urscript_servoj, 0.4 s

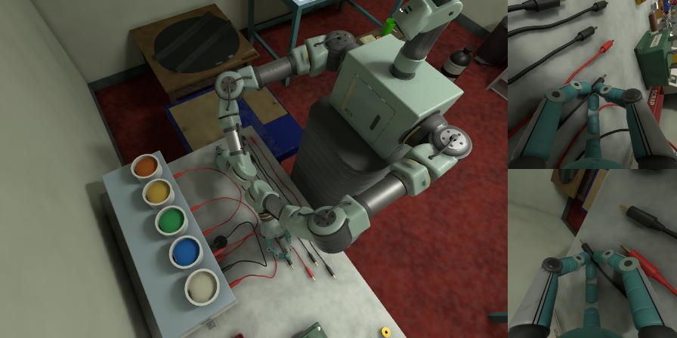R joints 81 19 -120 91 120 -136 40, 473 -275 815, 1 -77 -63, 0 63 -77, 8, tips 0 -12 146, 12 3 146, -11 4 146. L joints 82 6 -123 84 129 -136 45, 463 190 815, -1 77 -63, -1 63 77, 8, tips 0 12 147, 12 -4 146, -11 -4 146. Torso joints 366. Base. Camera 678 296 1788, -26 -40 -88, -86 51 2
servoj([1.4156, 0.3309, -2.0999, 1.5855, 2.0911, -2.3804, 0.7010]) # right
rq_move(241) # right
set_thumb([0.000, -0.012, 0.146]) # right
set_index([0.012, 0.003, 0.146]) # right
set_middle([-0.011, 0.004, 0.146]) # right
servoj([1.4314, 0.1075, -2.1385, 1.4662, 2.2530, -2.3659, 0.7786]) # left
rq_move(240) # left
set_thumb([0.000, 0.012, 0.147]) # left
set_index([0.012, -0.004, 0.146]) # left
set_middle([-0.011, -0.004, 0.146]) # left
set_torso([0.366])
set_base([0.000, 0.000, 0.0000])

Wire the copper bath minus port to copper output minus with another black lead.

servoj([1.4124, 0.3339, -2.1004, 1.5859, 2.0864, -2.3787, 0.7009]) # right
rq_move(255) # right
set_thumb([0.000, -0.008, 0.144]) # right
set_index([0.005, 0.003, 0.143]) # right
set_middle([-0.004, 0.002, 0.143]) # right
servoj([1.4294, 0.1101, -2.1406, 1.4692, 2.2505, -2.3637, 0.7813]) # left
rq_move(255) # left
set_thumb([0.000, 0.007, 0.145]) # left
set_index([0.005, -0.002, 0.143]) # left
set_middle([-0.005, -0.003, 0.143]) # left
set_base([0.000, 0.000, 0.0001])
